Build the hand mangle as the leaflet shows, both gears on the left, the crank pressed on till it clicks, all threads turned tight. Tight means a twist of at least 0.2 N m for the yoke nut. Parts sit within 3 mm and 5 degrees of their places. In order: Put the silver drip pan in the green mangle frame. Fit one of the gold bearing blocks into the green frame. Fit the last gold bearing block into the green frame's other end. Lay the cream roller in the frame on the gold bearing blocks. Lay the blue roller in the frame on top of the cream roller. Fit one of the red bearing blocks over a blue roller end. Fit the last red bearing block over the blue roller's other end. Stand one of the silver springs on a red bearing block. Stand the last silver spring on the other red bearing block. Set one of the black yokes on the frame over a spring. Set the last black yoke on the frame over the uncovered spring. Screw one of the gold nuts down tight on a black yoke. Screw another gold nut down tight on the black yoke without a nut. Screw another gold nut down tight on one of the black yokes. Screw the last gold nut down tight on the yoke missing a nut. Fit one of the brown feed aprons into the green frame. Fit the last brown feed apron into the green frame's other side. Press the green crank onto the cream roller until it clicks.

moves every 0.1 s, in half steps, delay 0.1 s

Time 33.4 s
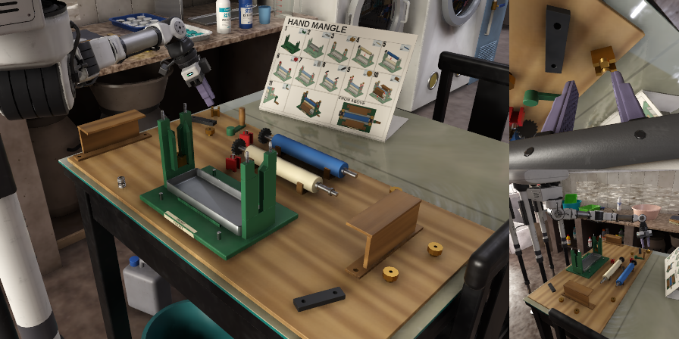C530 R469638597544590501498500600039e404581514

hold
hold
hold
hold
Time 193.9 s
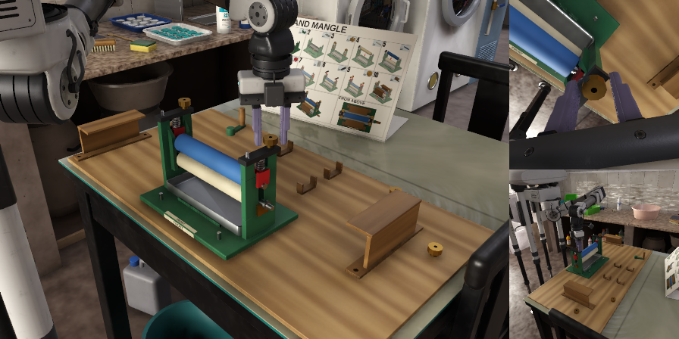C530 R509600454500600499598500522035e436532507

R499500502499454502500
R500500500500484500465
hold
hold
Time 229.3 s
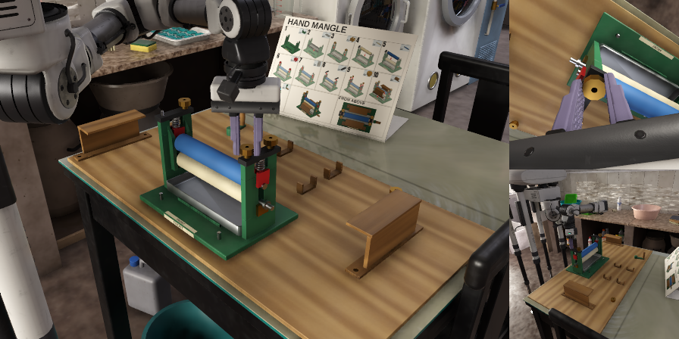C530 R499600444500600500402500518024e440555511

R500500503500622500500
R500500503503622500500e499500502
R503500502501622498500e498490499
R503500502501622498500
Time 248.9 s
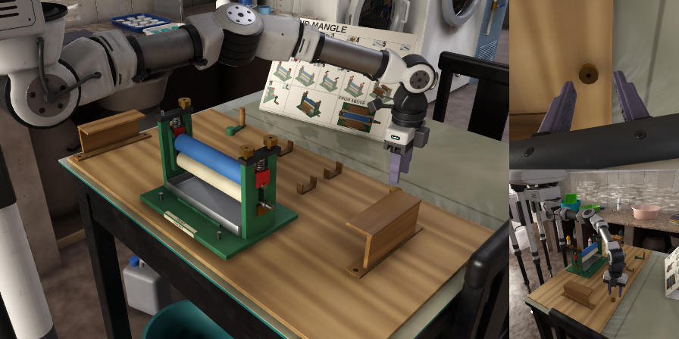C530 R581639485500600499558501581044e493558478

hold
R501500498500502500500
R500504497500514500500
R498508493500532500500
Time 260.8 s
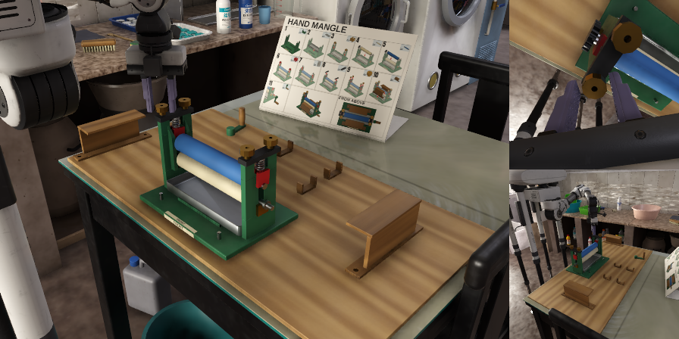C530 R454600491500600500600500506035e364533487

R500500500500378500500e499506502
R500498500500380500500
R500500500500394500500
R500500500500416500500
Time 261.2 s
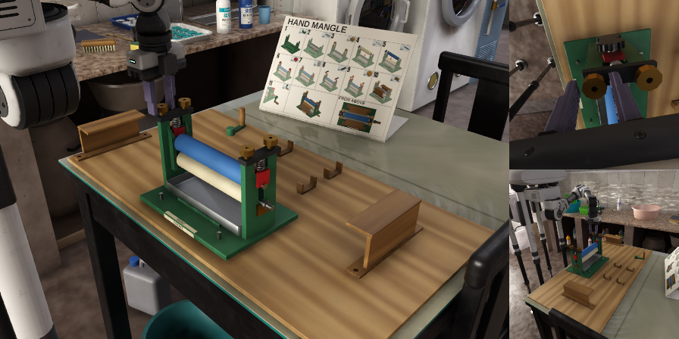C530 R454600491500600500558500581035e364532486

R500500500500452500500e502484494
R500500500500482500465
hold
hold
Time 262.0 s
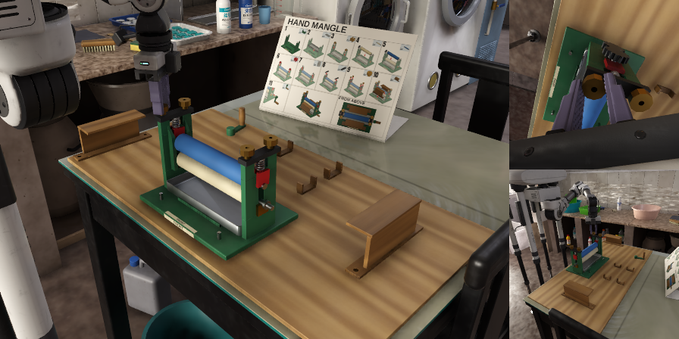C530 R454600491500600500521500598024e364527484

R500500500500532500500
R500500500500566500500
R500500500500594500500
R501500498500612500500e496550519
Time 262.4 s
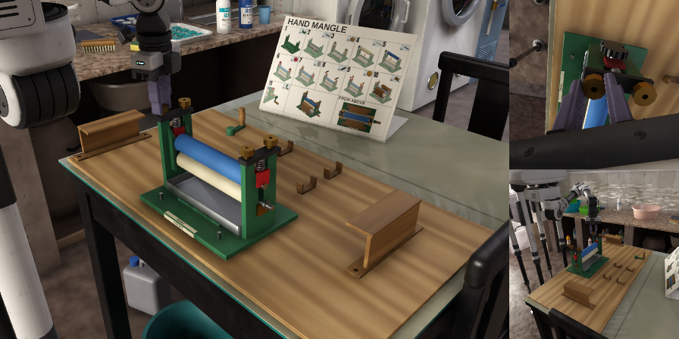C530 R454600491500600500544500590024e364530485

R501500498500620500500
R501500498500622500500
R501498498500622500500
R501498498500622500500e501550516
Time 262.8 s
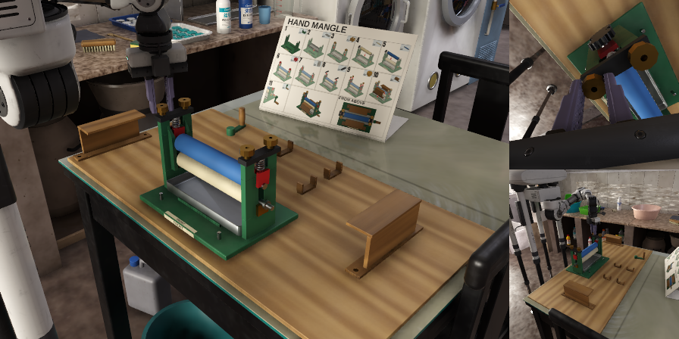C530 R454600491500600500596500527024e363540489

R501498498500622500500
R501498498500624500500
R500498500500624500500
R500498500502622501500
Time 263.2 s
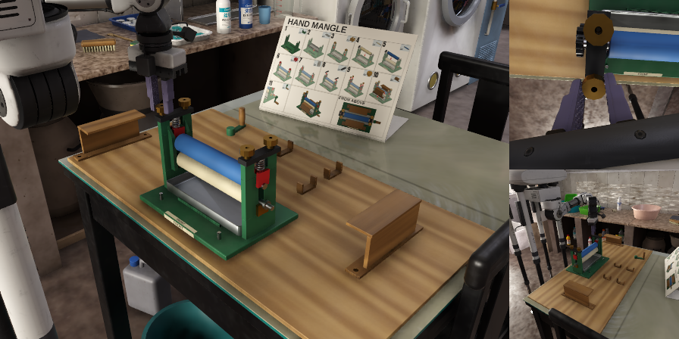C530 R454600491500600500581500442024e364550492

R500498500502622501500e501520506
R500498500500622500500e500502500
R500498500500622500500
R500498500502622501500e498492499
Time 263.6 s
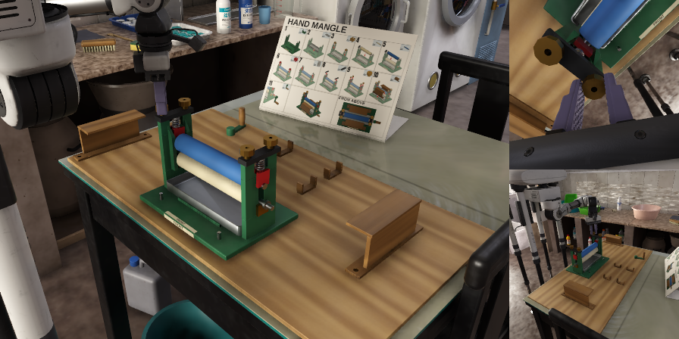C530 R454600491500600500505500400024e364554493

R500498500502622501500e498492499
R500498500502622501500
R500498500502622501500e498494499
R500498500500622500500e501492498
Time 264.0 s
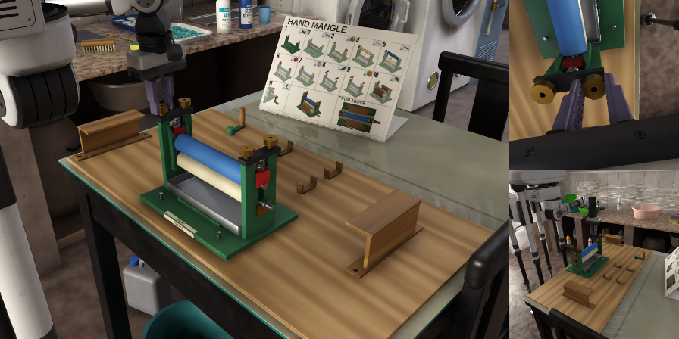C530 R454600491500600500426500433024e364556493

R502498501500622500500e503506502
R502498501500622500500e498494499
R502498501500622500500
R502498501502620501500e502508504
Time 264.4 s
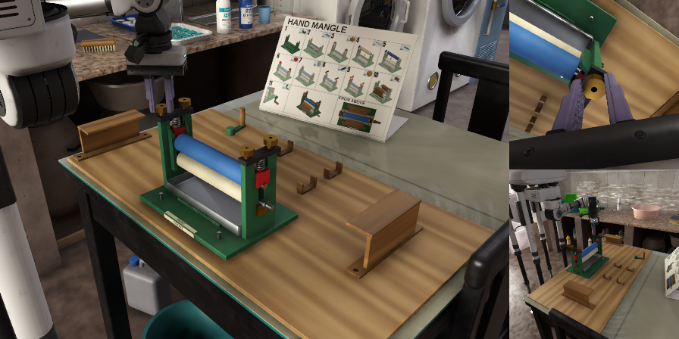C530 R454600491501600500401500516024e364555493

R502498501501606498500e502488497
R502498501500584500500
R502498501502550501500
hold
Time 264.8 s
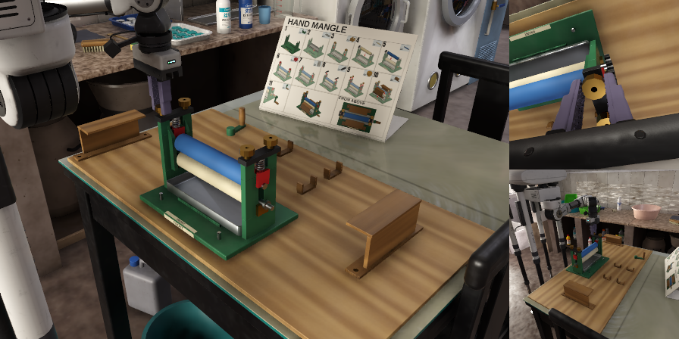C530 R453600491500600500439500580024e364555493

hold
hold
R500500500500500500500
hold
hold
hold
R500500500500500500511
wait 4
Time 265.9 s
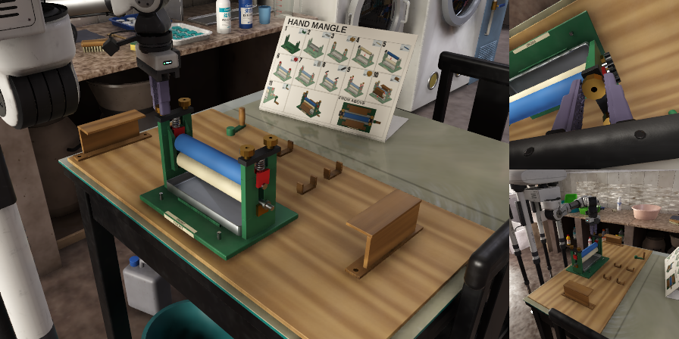C530 R453600491500600500447500585024e364555493

hold
hold
hold
R500500500500486500500
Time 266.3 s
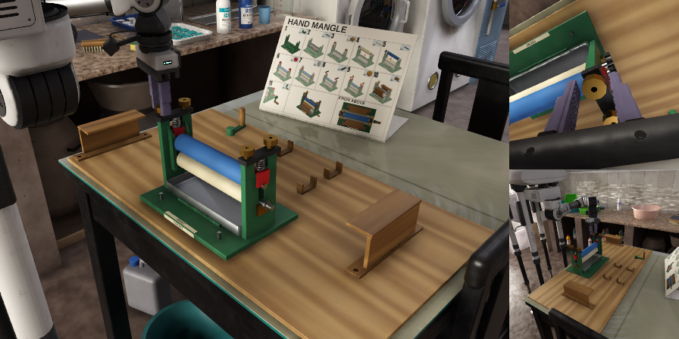C530 R453600491500600500447500585035e364555493

R502500501501456498500
R502498501501426498500
R501498498500400500500
R500500500500384500500
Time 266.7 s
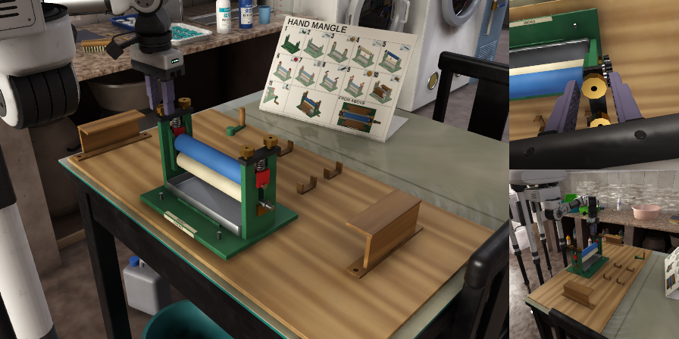C530 R454600491501600501419500558035e364553492

R500500500498378499500
R498500499498378499500
R498500499500378500500
R500500500500378500500
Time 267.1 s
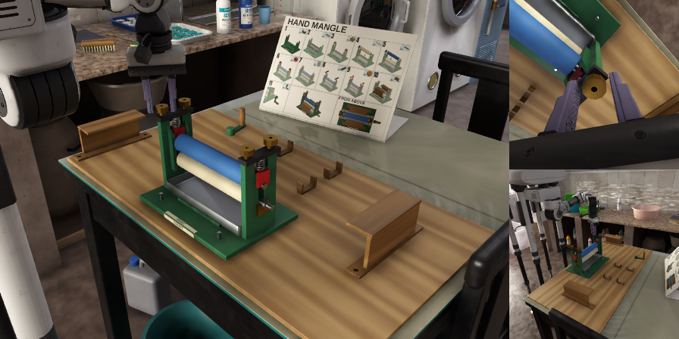C530 R454600491500600501403500474035e363544490

R500500500500378500500
R499500502500378500500e501446481
R500500500501378498500e500474490
R500500500501378498500e499490494
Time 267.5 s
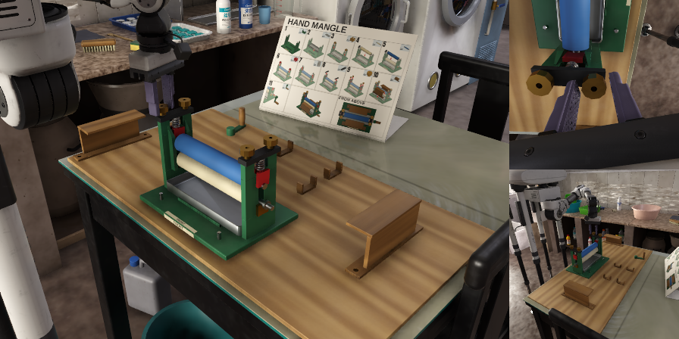C530 R454600491499600501459501409035e364534487

R500500500500378497500e497510500
R500500500498378499500e498500499
R500500500500378500500e500496500
R500500500500378500500e501494498
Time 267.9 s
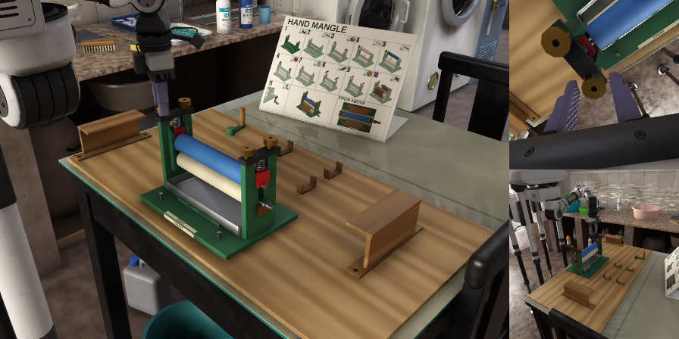C530 R454600491500600500546500411035e364534487

R500500500500378500500e500502500
R500500500500378500500e499504502
R500500500500378500500e499502502
R500500500500378500500e500500500
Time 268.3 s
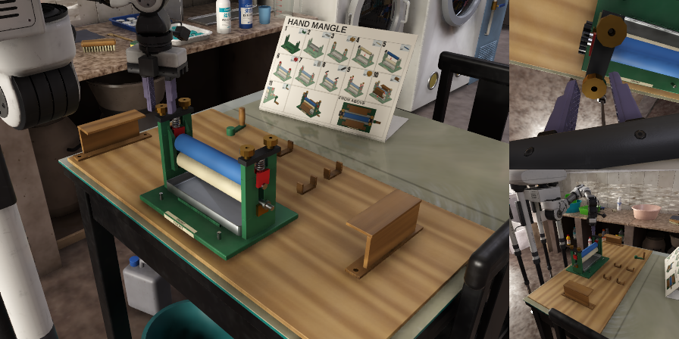C530 R454600491500600500598500480035e364533487

R500500500500378500500e497504500
R500500500500378500500e497504500
R500500500500378500500
R500500500500384500500
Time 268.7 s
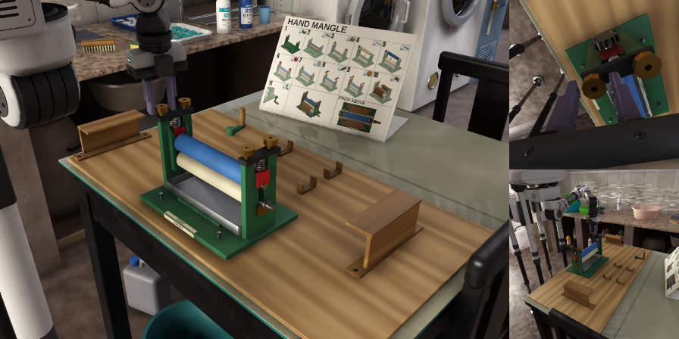C530 R454600491500600500577500564035e364534487

R500500500500400500500e504470488
R500500500500426500500e498510503
R500500500500460500500
R500500500500488500465
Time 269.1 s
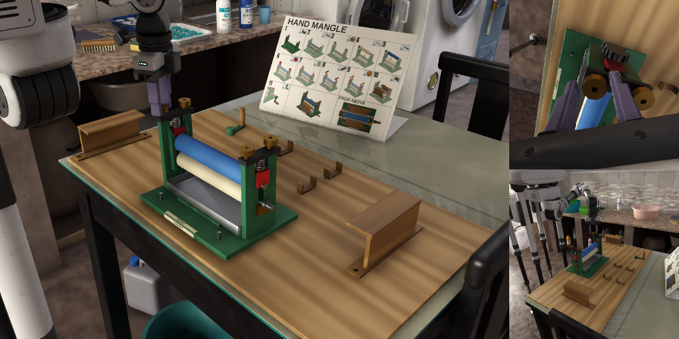C530 R454600491500600500523500597035e364529485

hold
hold
hold
hold
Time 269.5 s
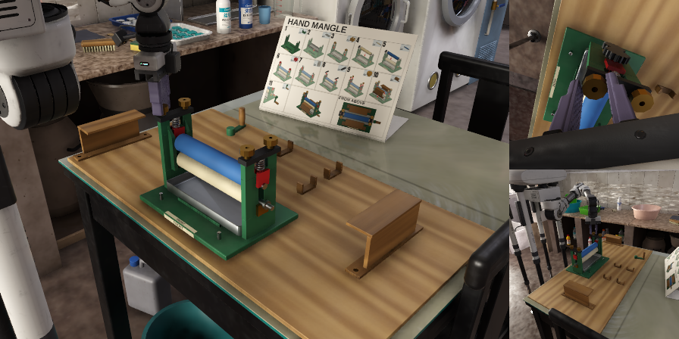C530 R454600491500600500522500598025e364530485

hold
R501500498500512500500
R501500498500542500500
R501500498500574500500e497538515
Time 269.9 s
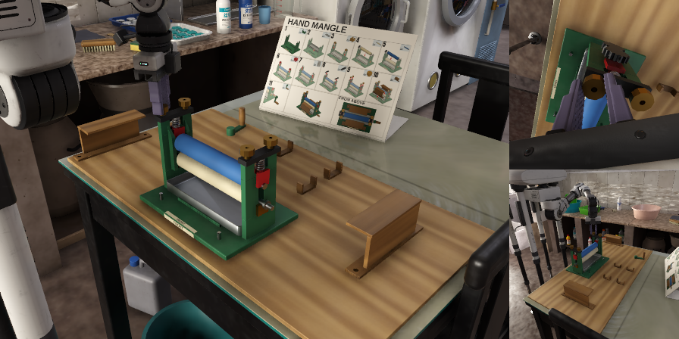C530 R454600491500600500528500596024e364530486

R501500498500602500500
R501500498500618500500
R501500498500622500500
R501500498500624500500
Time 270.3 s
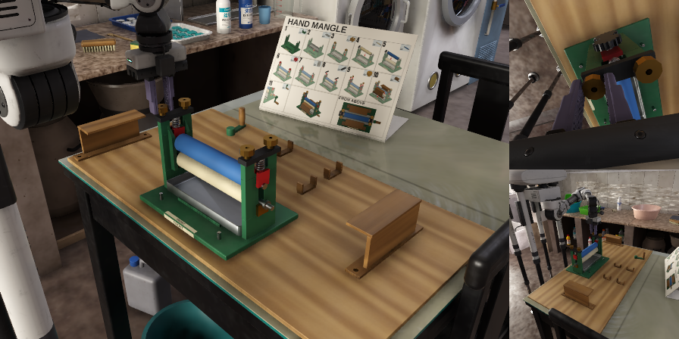C530 R454600491500600500586500552024e363539489

R501500498500624500500e504548515
R501500498500624500500
R501500498500624500500
R501500498500624500500
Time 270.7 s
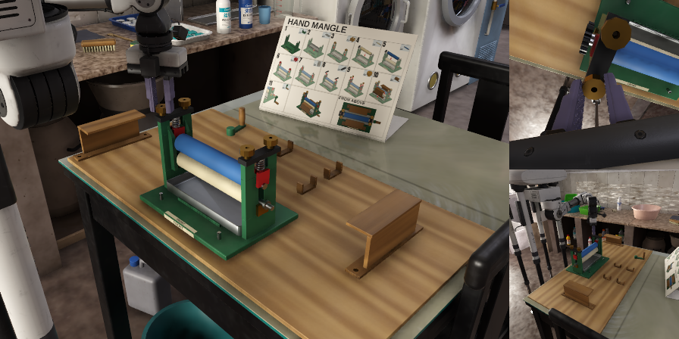C530 R454600491500600500594500465024e363548491

R501500498502622501500e506542512
R501500498502622501500e502508504
R500500500502624501500
R500500500502624501500e500514503
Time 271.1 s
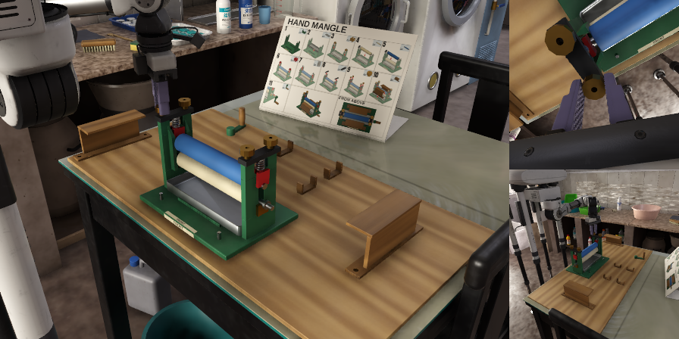C530 R454600491500600500532500405024e364554493

R500500500502622501500e501492498
R500500500502622501500
R500500500502622501500e503506502
R500500500502622501500e498494499
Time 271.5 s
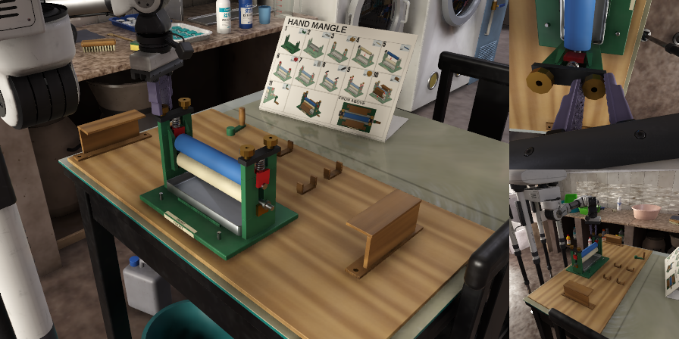C530 R454600491501600500446501416024e364555493

R500500500502622501500
R500500500502622501500e502504501
R502500501502622501500e498488499
R502500501502622501500
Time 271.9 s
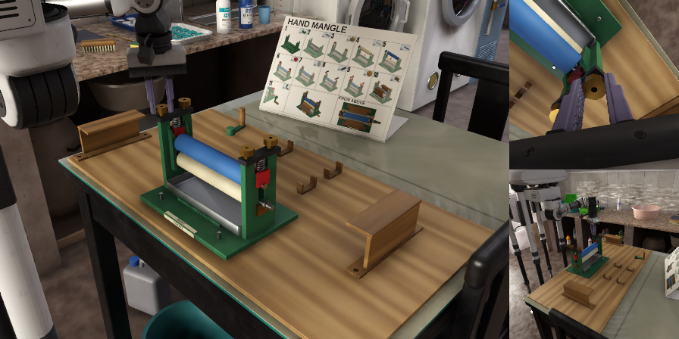C530 R454600491501600500401501489024e364556493

R502500501502622501500e503502502
R502500501500616500500e497492498
R502500501500602500500
R502500501500576500500
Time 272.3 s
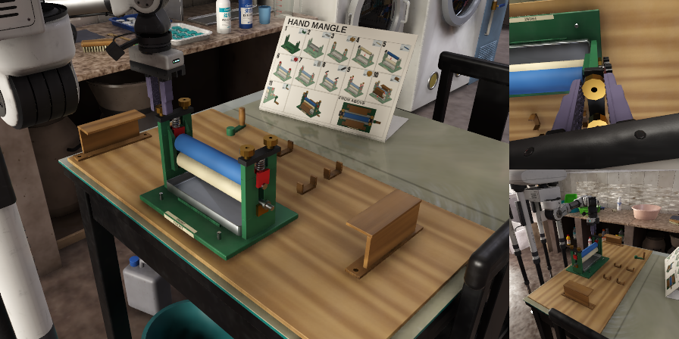C530 R453600491501600500427500568024e364555493

R502500501500540500500
hold
hold
R503500500500498500511
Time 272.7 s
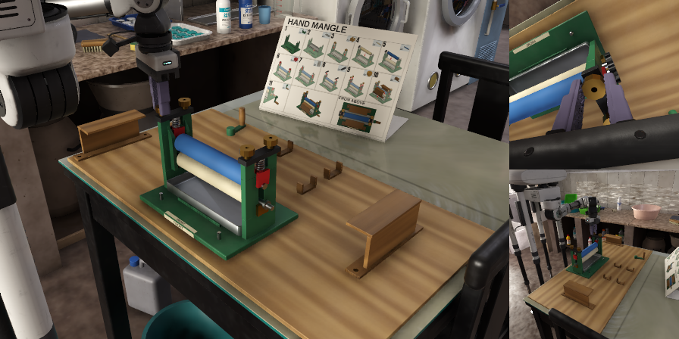C530 R453600491501600500447500585024e364557493

hold
hold
hold
R500500500500498500500
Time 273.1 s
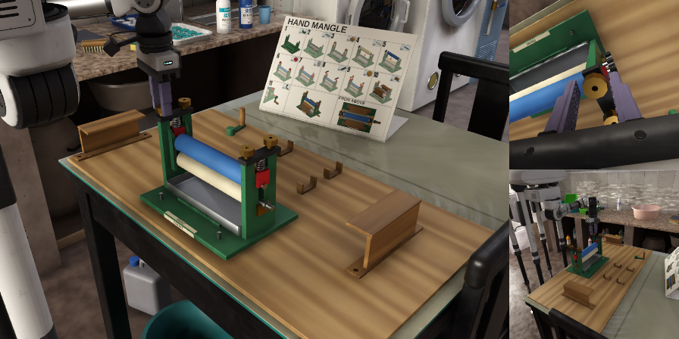C530 R454600491501600500446500584035e364557493

R499500502500474500500
R499500502500440500500
R500500500500410500500
R500500500500390500500
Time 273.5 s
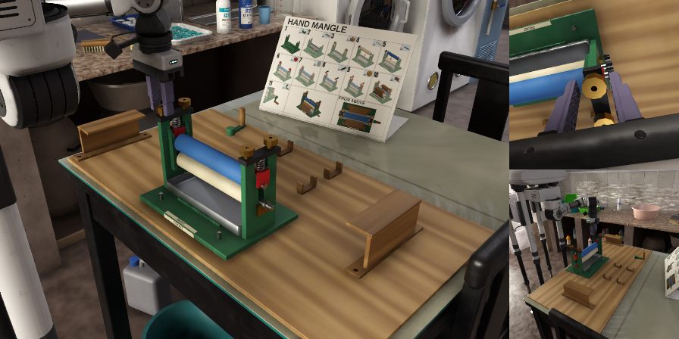C530 R454600491501600500424500566035e364555493

R500500500500380500500
R500500500500378500500
R498500499500378500500e498450486
R498500499500378500500
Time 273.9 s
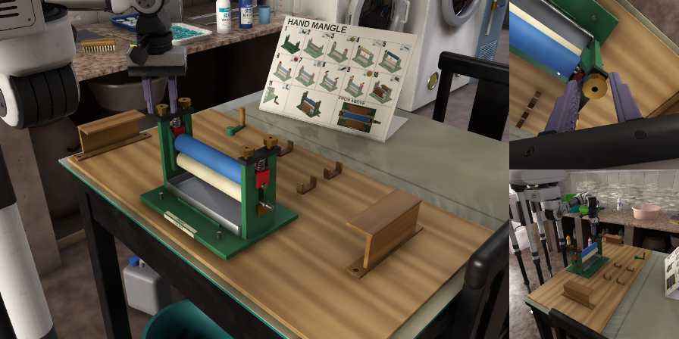C530 R454600491500600501401500485035e364547491

R500498500501378498500
R500500500500378497500
R500500500498378499500
R500500500500378500500e500476493
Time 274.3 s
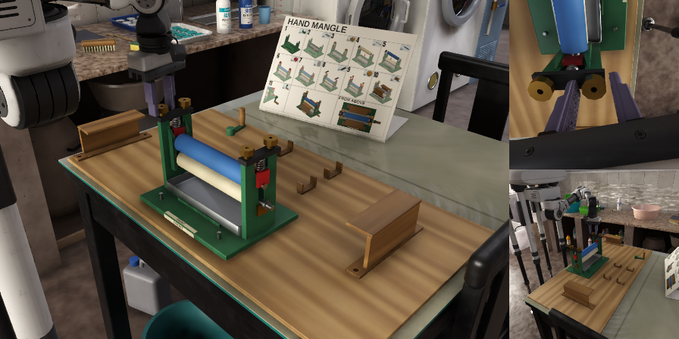C530 R454600491500600501450501414035e363537488

R500500500500378500500e500492497
R500500500500378500500e496506502
R499500502500378500500e498500499
R500500500501378498500e498494496
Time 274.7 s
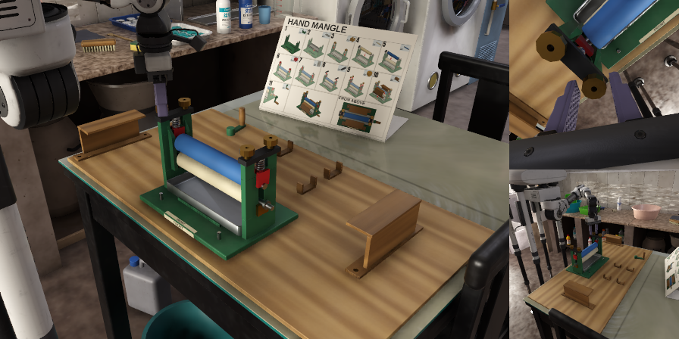C530 R454600491500600500536500407035e364534487

R500500500500378500500e498498499
R500500500500378500500e502500501
R500500500500378500500e499504502
R500500500500378500500e497502500
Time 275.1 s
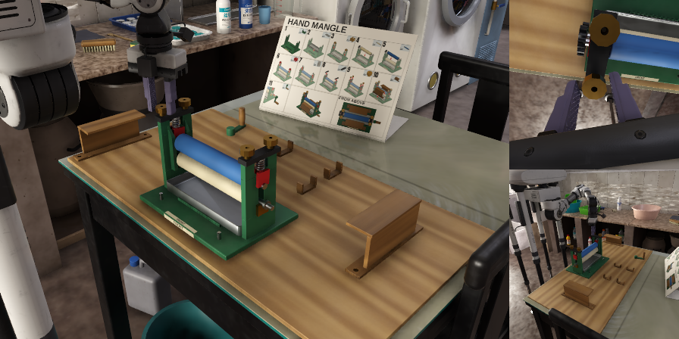C530 R454600491500600500595500469035e364533487

R500500500500378500500e497504500
R500500500500378500500e501490496
R500500500500378500500e498500499
R500500500500380500500e501490496
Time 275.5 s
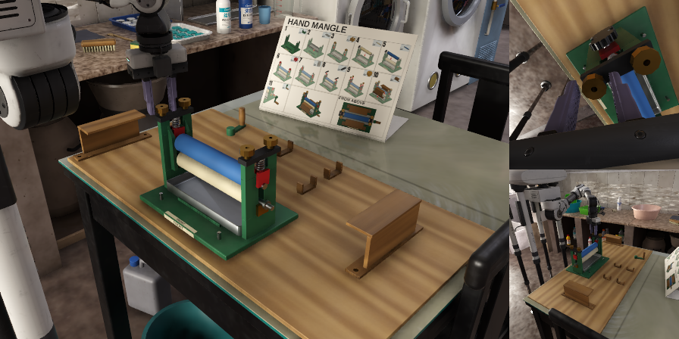C530 R454600491500600500584500555035e364533487

R500500500500392500500
R500500500500408500500
R500500500500442500500
R500500500500478500465
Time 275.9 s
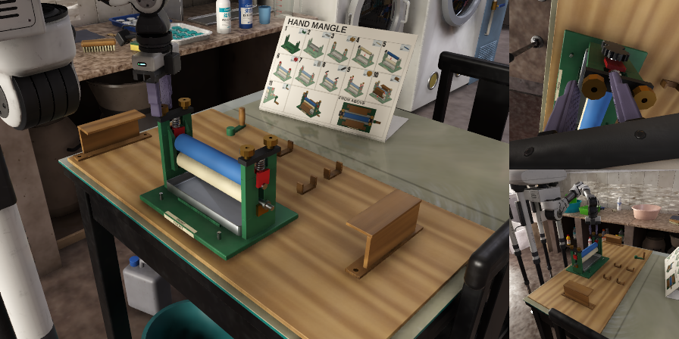C530 R454600491500600500526500597035e364528485

R500500500
hold
hold
hold
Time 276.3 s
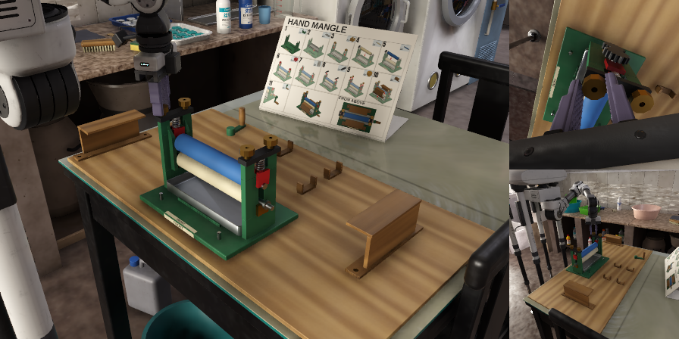C530 R454600491500600500522500598025e365527484

hold
R500500500500502500500
R500500500500526500500e497518508
R500500500500558500500
R501500498500590500500
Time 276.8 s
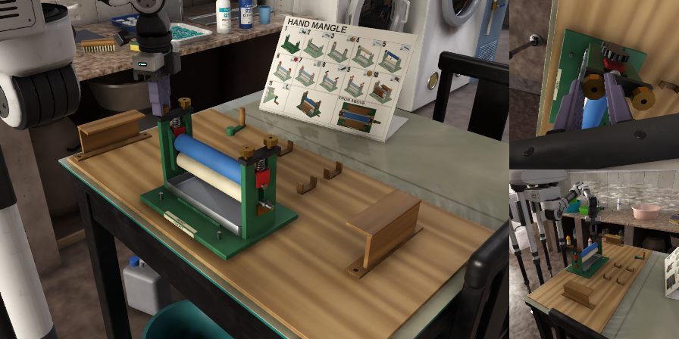C530 R454600491500600500534500594024e364528485

R501500498500610500500
R501500498500620500500
R501500498500622500500e499552519
R501500498500622500500
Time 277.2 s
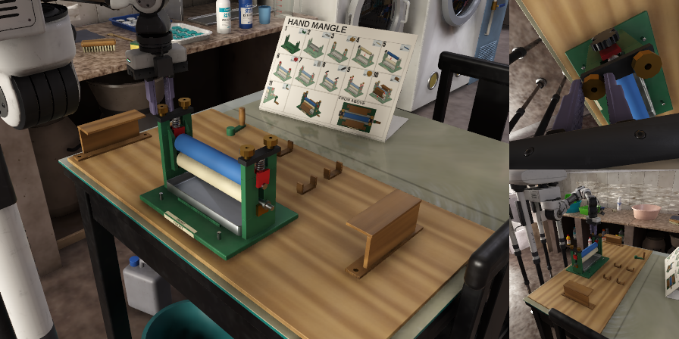C530 R454600491500600500591500541024e363537488

R501500498500622500500
R501500498500622500500
R501500498500622500500
R501498498500622500500e505548514
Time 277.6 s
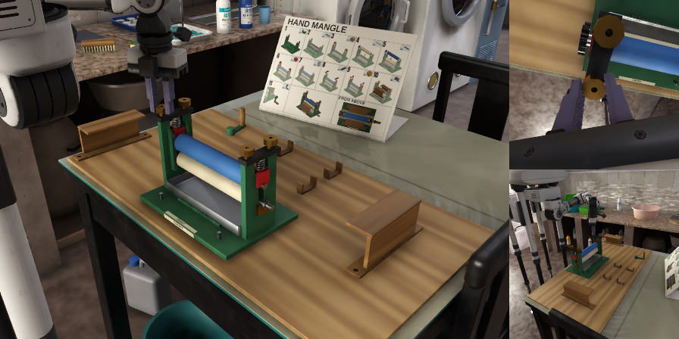C530 R454600491500600500589500455024e363546491

R501498498502622501500
R500498500502624501500
R500500500500624500500e500502500
R500500500500622500500
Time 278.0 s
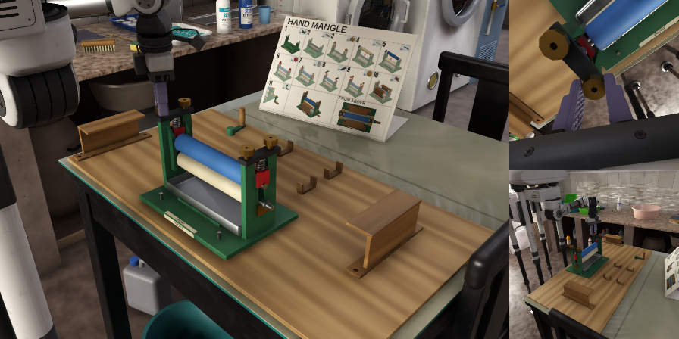C530 R454600491500600500520500402024e365555493

R500500500502622501500e499508502
R500500500502622501500e498494499
R500500500502622501500e498494499
R500500500502622501500e497504500
